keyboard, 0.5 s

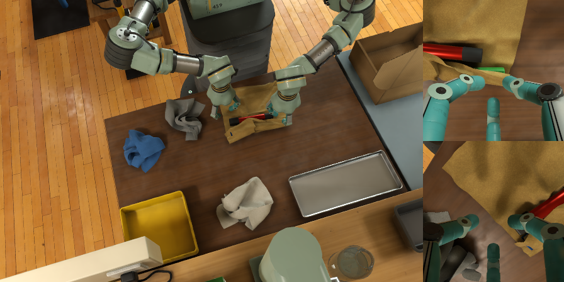R -42 1096 630, 0 100 2, 49 2 -87, 44, tips 0 -30 147, 25 15 147, -26 15 146. L 165 1085 588, 1 100 5, 71 -4 70, 28, tips 0 22 147, 19 -11 146, -19 -11 147. Base. Camera 1953, -7 91 42, 100 7 0

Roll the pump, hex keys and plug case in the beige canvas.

R> a5 f2 w4 k1 L> a25 f8 s4 i1 q19 l1
